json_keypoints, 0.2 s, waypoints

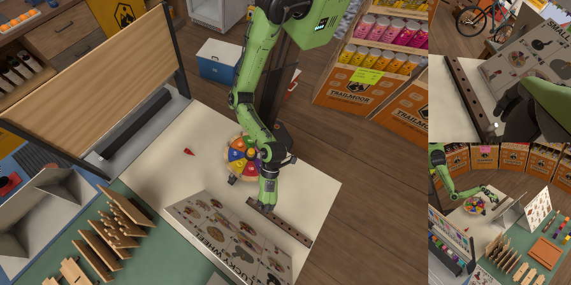R 540 -340 72, 5 -11 -99, 92 -38 9, 30, tips 15 24 124, 24 70 125, 6 69 125, -10 40 66. Base. Camera 630 -526 849, -46 9 -89, 31 95 -6
{"arm": {"points": [533.8, -326.7, 190.7, 516.9, -330.8, 69.3, 563.3, -349.8, 74.0], "thumb": [14.8, 24.1, 124.1], "index": [23.7, 69.6, 125.3], "middle": [6.4, 69.3, 125.5], "ring": [-9.8, 40.1, 65.9]}, "base": [0.0, 0.0, 0.000]}

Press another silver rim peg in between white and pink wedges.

{"arm": {"points": [546.5, -338.8, 188.0, 529.8, -343.6, 66.6, 575.5, -363.3, 71.4], "thumb": [14.8, 24.4, 123.9], "index": [23.7, 68.9, 125.3], "middle": [6.4, 69.3, 125.4], "ring": [-9.8, 40.0, 66.0]}}
